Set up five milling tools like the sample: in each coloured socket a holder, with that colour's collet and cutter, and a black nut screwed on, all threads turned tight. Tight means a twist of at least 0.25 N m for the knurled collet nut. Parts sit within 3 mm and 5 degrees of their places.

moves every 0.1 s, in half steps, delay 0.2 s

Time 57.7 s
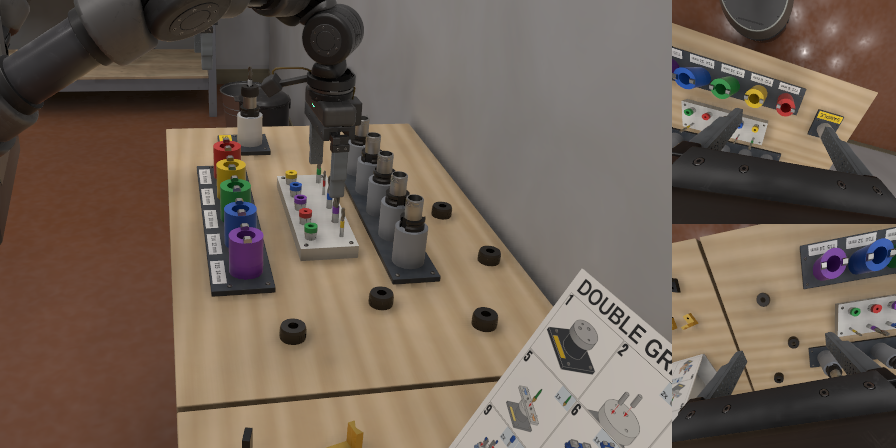C527 R501616517500600500472500596110e456537473 L436608634500600500472500596110e377530654

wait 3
Re504496499 Le501496504
Re507494495 Le504492505
R500502500e509490495 L500502500e505490509
Re509490495 Le505490509
Re509488495 Le505488509
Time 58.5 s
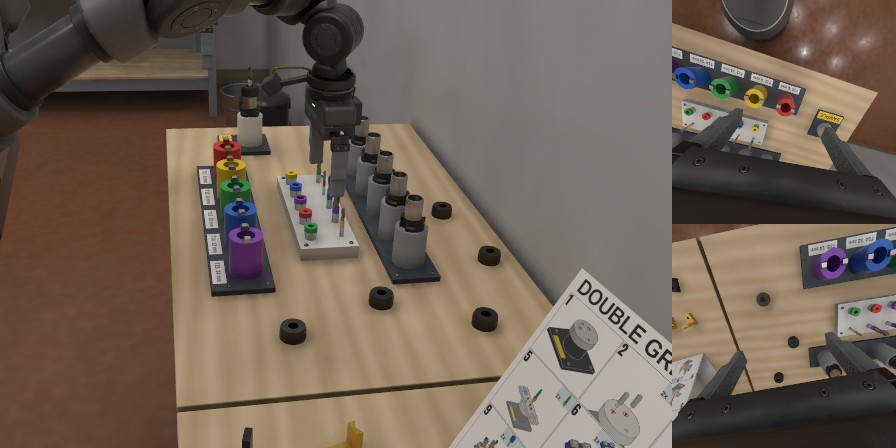C527 R501616517500600500472500596110e457536472 L436608634500600500472500596110e378528655

Re511488494 Le506486511
Re512484493 Le509484512
Re512484493 Le509482512
Re513482495 Le511480511
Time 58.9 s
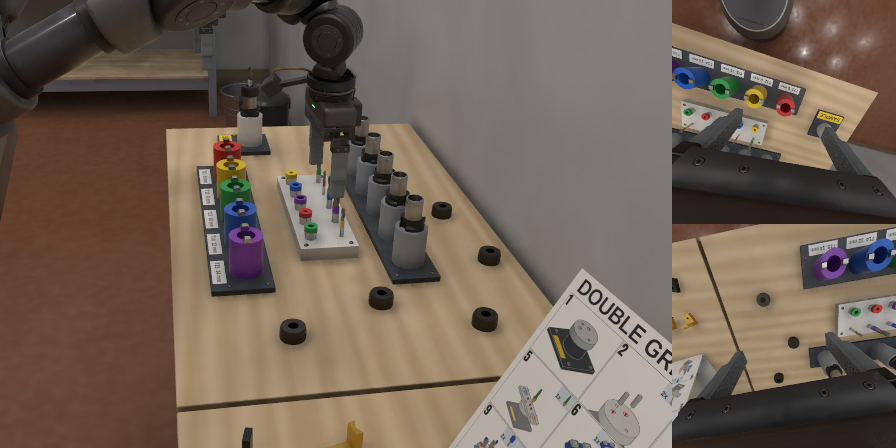C527 R501616517500600500472500596110e459534471 L436608634500600500472500596110e379526657

Re513482495 Le511480511
Re513482495 Le511480511
Re513484495 Le512480510
Re514482497 Le512480510
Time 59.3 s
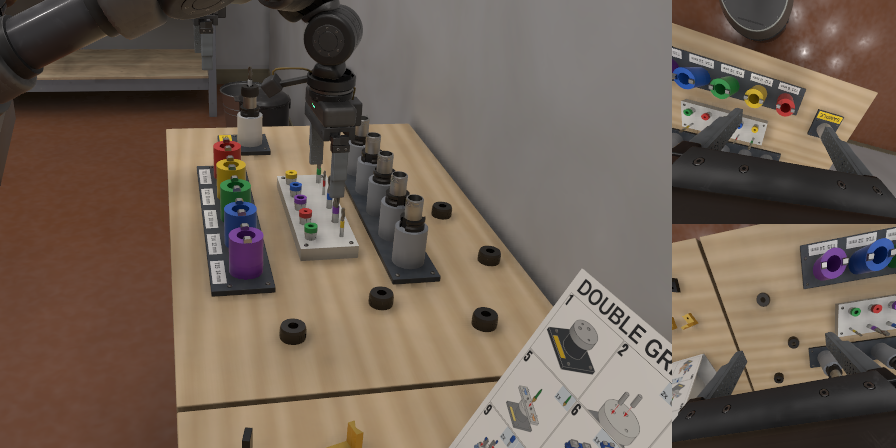C527 R501616517500600500472500596110e462530470 L436608634500600500472500596110e381522659

Re512482498 Le512480510
Re512482498 Le512480508
Re512482498 Le514480508
Re511482500 Le514480508
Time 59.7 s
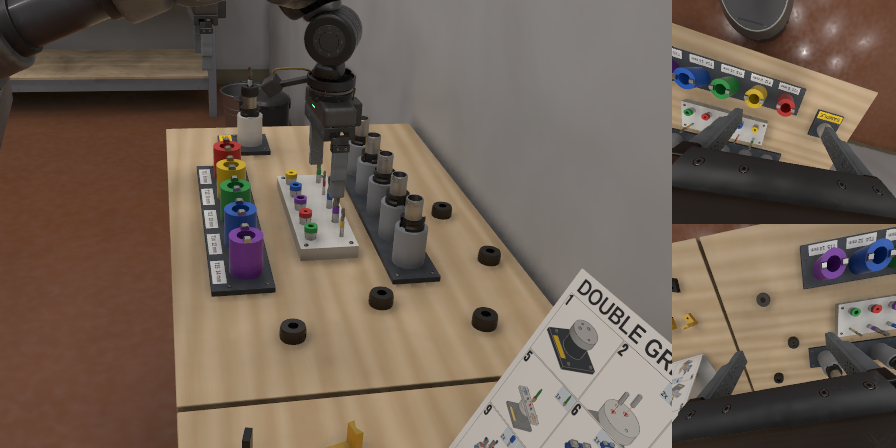C527 R501616517500600500472500596110e464526470 L436608634500600500472500596110e384517660

Re511484500 Le514482508
Re511484500 Le514482508
Re511482500 Le513480506
Re510482503 Le515480505
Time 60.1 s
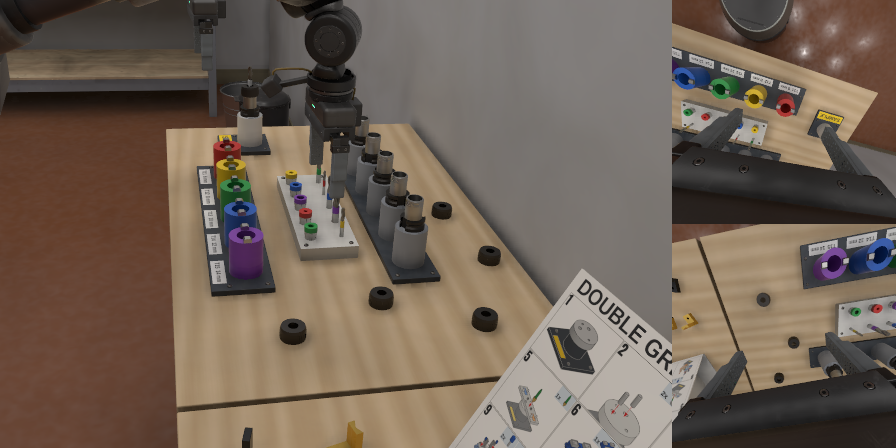C527 R501616517500600500472500596110e466523470 L436608634500600500472500596110e387513662

Re510484503 Le515480505
Re510482503 Le515480505
Re508484503 Le512482504
Re505488502 L500498500e510486503
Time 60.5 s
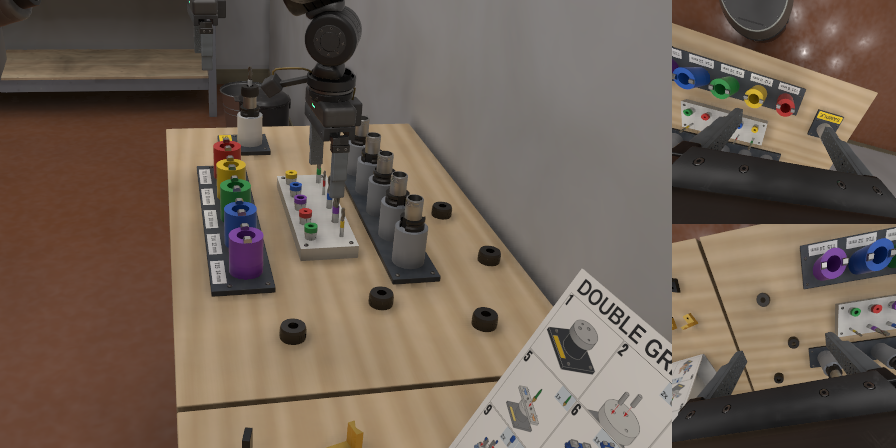C527 R501616517500600500472500596110e468519471 L436608634500600500472500596110e390509663

R500498500e504490500 Le507490502
R500496500e503490501 Le507490502
Re503492501
hold
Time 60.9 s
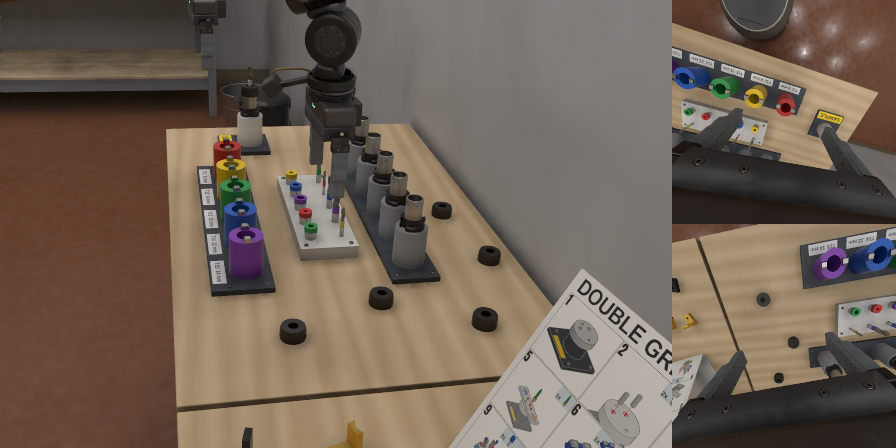C527 R501616517500600500472500596110e469517471 L436608634500600500472500596110e392507663

Re502496499 L500498500e503496501
hold
hold
hold
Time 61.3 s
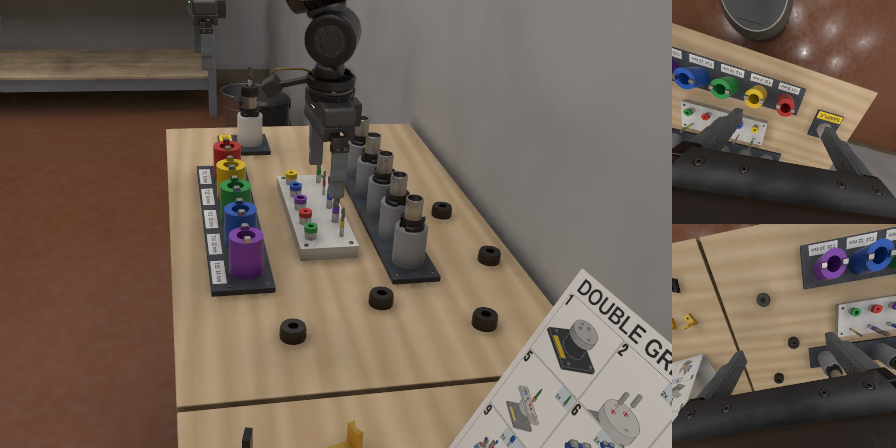C527 R501616517500600500472500596110e470516472 L436608634500600500472500596110e393506663

hold
hold
B505500497
B516500491
B530500483
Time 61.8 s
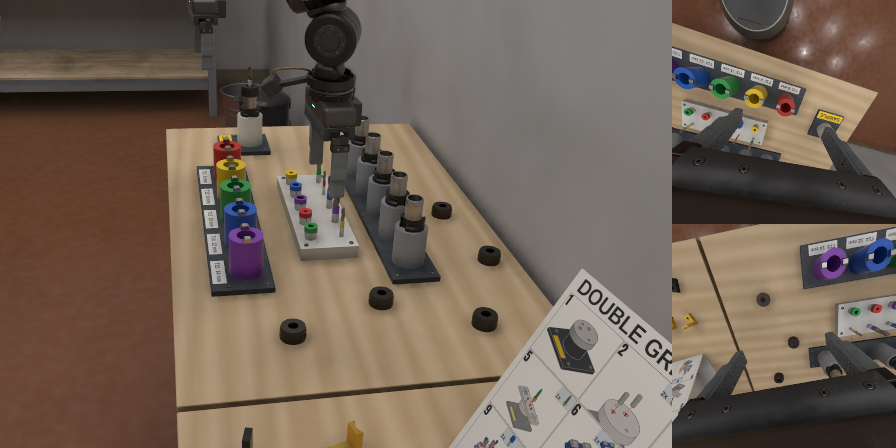C527 R501615517500600500472500596110e470516471 L437608634500600500472500596110e393506663

B542499475
R515508499 B551499469
L512504498 B558498465
B560498465
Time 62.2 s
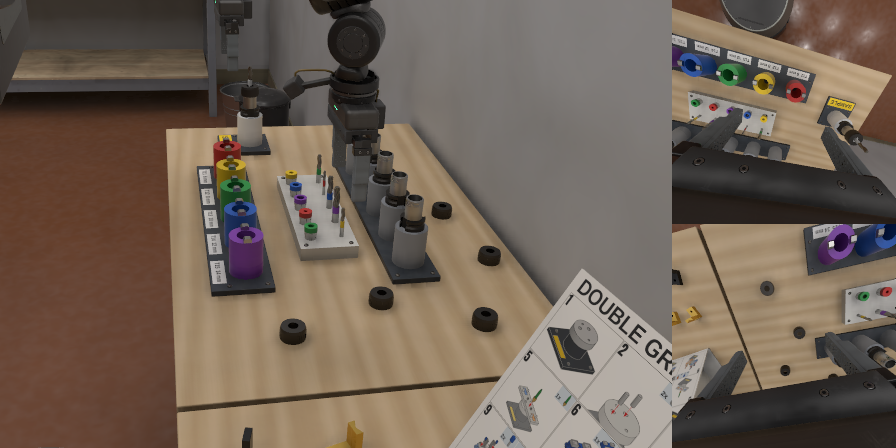C527 R515615511500600500478500598110e482516467 L459608631500600500479500598110e418506664

B560498464
B555498469
B548499472
B537499479
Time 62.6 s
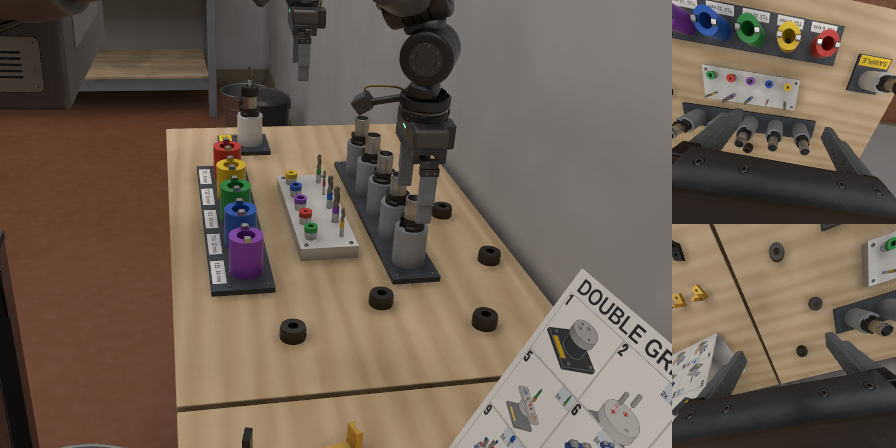C527 R537616499500600500488500599110e499516459 L493608624500600500488500599110e455506661

B524499486
R493496503 L490496502 B511500495
B502500509
L486494503 B499500526
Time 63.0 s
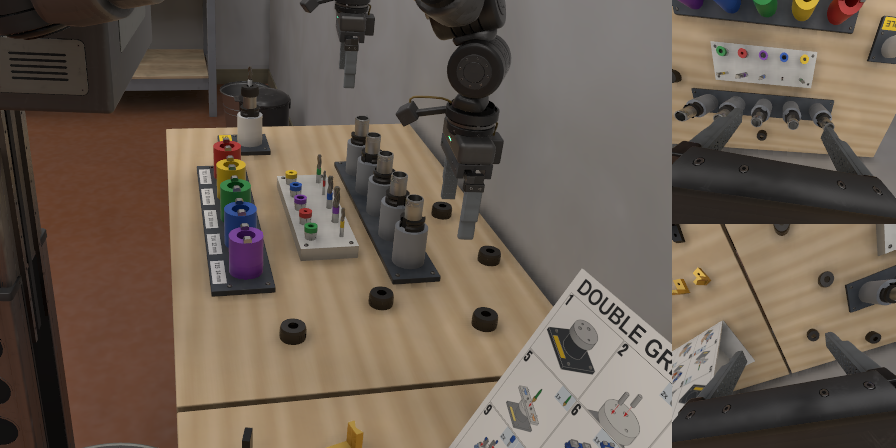C527 R548617493499600500493500600110e507516455 L510608620499600500493500600110e472506659

B499500543
R500498506 L500502506 B500500557
R507502508 L505504507 B500500566
B500500569
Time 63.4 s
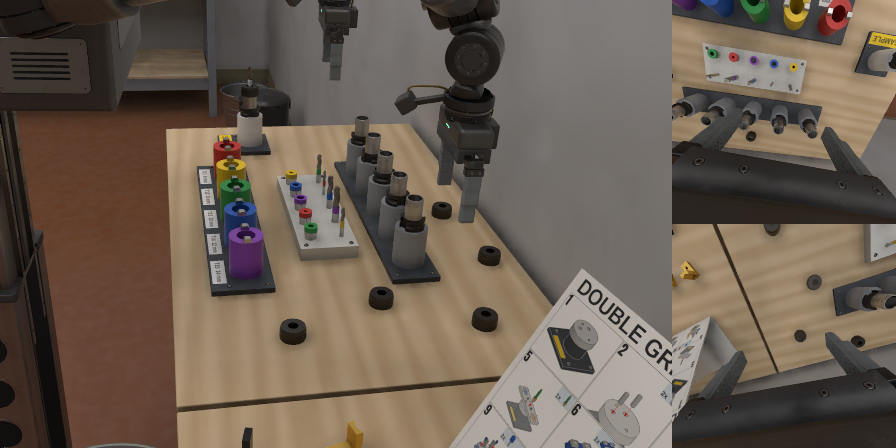C527 R549615510500600500482500598110e514516468 L497607632500600500482500598110e457506667

B500500567
B500500558
B500500546
B500500529
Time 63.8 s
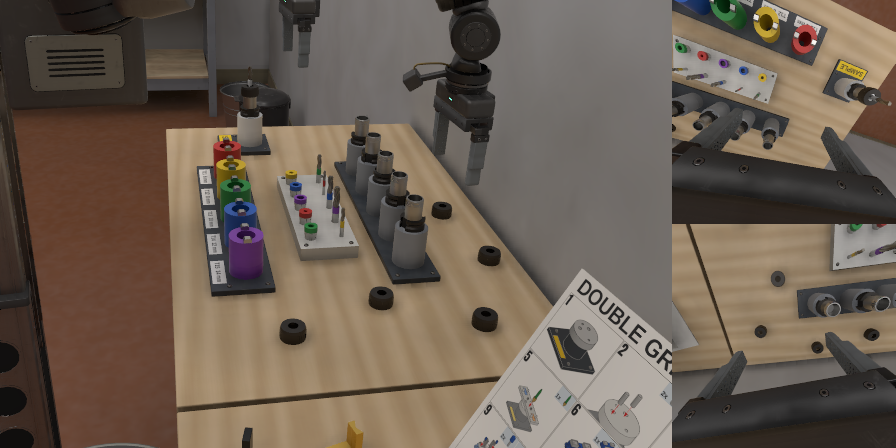C527 R551615541500600500464500593110e524516492 L476608651500600500464500593110e430506677

R504504494 L507500495
R506504493 L509500495
hold
hold
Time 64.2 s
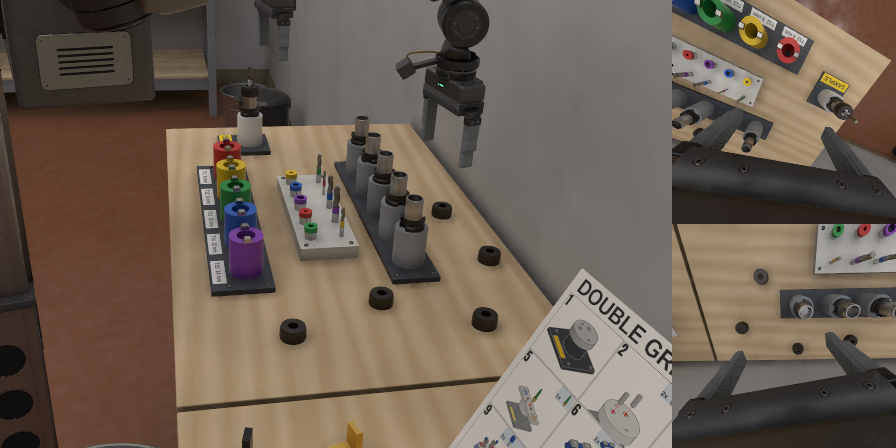C527 R551616549500600500459500591110e526517499 L471608655500600500459500591110e423506678

hold
hold
hold
hold
